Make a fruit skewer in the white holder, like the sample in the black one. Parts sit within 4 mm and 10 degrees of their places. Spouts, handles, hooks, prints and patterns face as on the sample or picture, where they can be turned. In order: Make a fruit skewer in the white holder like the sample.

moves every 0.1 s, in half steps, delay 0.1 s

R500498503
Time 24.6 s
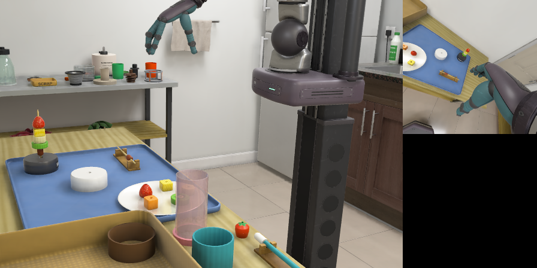C516 R476530564500600500406500466096t515488623i521606624m504606625r487607622l472604602e564436623

Rm500498500
Ri498500500m500481499r500489501l500498501
Ri496500500m500456485r500458494l502476507
Ri495500500m502445462r502437467l506446496
Rm502460457r503450448l507440468
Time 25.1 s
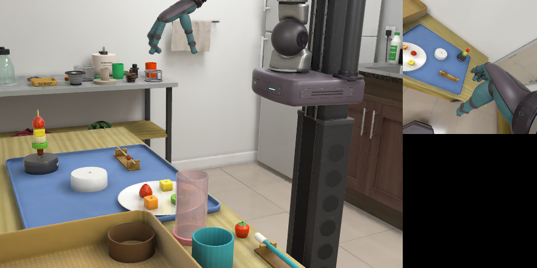C516 R476530564500600500406500466085t515488623i518605624m504571617r487576620l473588608e564436623

Ri498500500m502483470l505463455
Rr501497480l501490465
Rm500499494l500500486
R502500501t500501500i500499500m500500495r500501495l500501494
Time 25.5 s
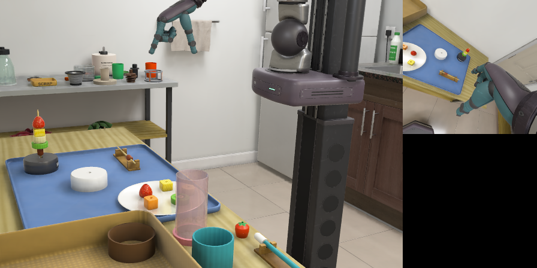C516 R476530564500600500406500466071t515488623i515605624m506543579r490539570l478538564e564436623

R497510498496500499500t500512501i500489501
R489526494492498497500t500515501i500487501
R480548487485496494500t500515501i500485501
R470568480480496490500t500513500i500486500
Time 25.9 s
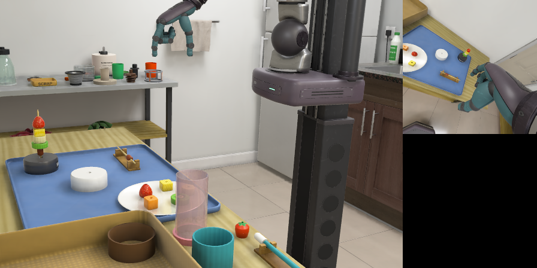C516 R476532564501600498406500466053t515501624i515593625m506543574r490540566l478539560e563436622

R463584472476496489500t500513500i500487500
R459592472473496490500t500513500i500488500
R456594472471496488500t500511500i500489500
R455594474470496490500t500509500i500495500
